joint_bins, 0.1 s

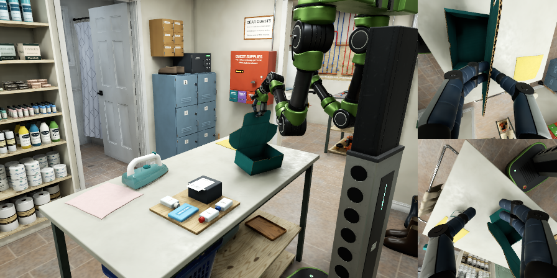R joints 10 1 131 -16 -95 -162, 461 -321 325, 0 0 -100, -82 57 0, 40, tips 0 -29 146, 12 28 146, -12 28 146. L joints -34 12 113 -23 -78 -156, 544 -21 323, 21 -1 -98, 98 -8 21, 0, tips 0 9 145, 12 -5 146, -12 -5 146. Torso joints 841. Base. Camera -554 1192 671, 75 -59 -29, -61 -79 0

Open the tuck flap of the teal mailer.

128 128 128 128 128 128 82 128 128 128 128 128 128 128 128 128 130 130 123 129 131 128 0 128 128 128 128 128 128 128 128 128 128 128 128 128
